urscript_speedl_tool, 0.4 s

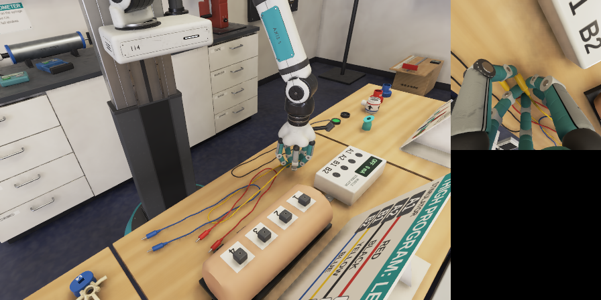R 185 538 674, 2 100 1, -74 2 -67, 35, tips 0 -36 146, 11 -2 147, 12 16 147, -12 16 147, -12 -3 148. Base. Camera 581, -3 58 82, 100 6 0

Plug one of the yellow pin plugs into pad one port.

speedl(in_tool([-0.001, -0.001, -0.036, 0.00, 0.00, 0.00]), a=5)
rq_move(199)
set_thumb([0.000, 0.000, 0.000])
set_index([0.000, 0.000, 0.000])
set_middle([0.000, 0.000, 0.000])
set_ring([0.000, 0.000, 0.000])
set_little([0.000, 0.000, 0.000])
set_base([0.000, 0.000, 0.000])
